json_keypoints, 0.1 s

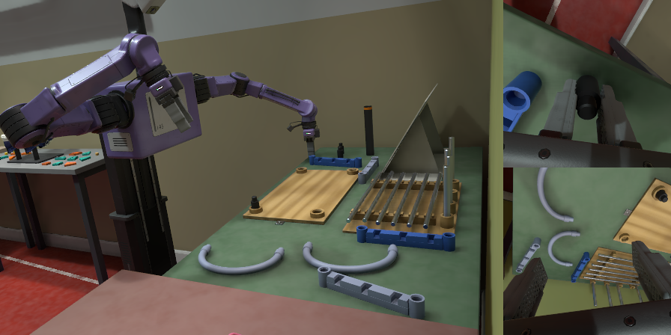R 426 -278 369, 32 22 -92, -56 83 1, 94. L 346 671 19, 0 0 -100, -32 95 0, 25. Base. Camera 1162 -1149 543, -52 81 -27, 86 50 -12
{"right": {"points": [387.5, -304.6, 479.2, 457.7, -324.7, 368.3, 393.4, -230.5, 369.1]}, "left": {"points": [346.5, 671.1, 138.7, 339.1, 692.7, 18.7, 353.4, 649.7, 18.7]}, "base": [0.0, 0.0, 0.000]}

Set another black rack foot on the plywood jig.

{"right": {"points": [387.3, -304.3, 479.4, 457.6, -324.3, 368.5, 393.3, -230.2, 369.3]}, "left": {"points": [346.5, 669.7, 150.5, 343.1, 679.6, 30.5, 349.5, 660.1, 30.5]}}
